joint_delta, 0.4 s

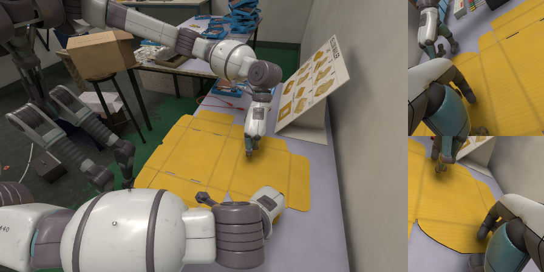R joints 85 31 -56 61 89 -57 -48, 912 -171 7, 5 9 -99, 49 86 10, 16, tips 24 33 133, 25 84 135, 9 54 93. L joints 88 28 -62 72 87 -68 -48, 834 66 25, 0 3 -100, -18 98 3, 29, tips 22 -24 152, 23 -91 148, 9 -56 78. Torso joints 430. Base. Camera 865 -412 533, -29 66 -70, 93 36 -5

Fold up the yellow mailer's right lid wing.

R501496500491502499495501t500499500i500500500m500500500 L495486490476484501493500t500500500m500501501 B500500500
